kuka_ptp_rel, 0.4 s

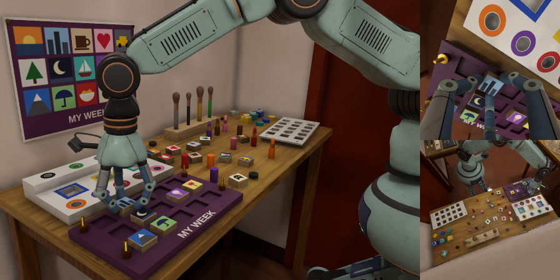R joints -36 46 67 -7 58 138, 492 368 40, 1 1 -100, -17 -99 -1, 36, tips 0 -23 146, 25 14 146, -23 13 146. Torso joints 192. Base. Camera 116 808 370, 38 -86 -33, -91 -42 4

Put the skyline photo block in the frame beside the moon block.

GRIP(44.9)
SET_thumb({thumb_x 0.0, thumb_y -5.4, thumb_z 0.3})
SET_index({index_x 6.5, index_y 2.8, index_z 0.8})
SET_middle({middle_x -6.3, middle_y 3.3, middle_z 0.9})
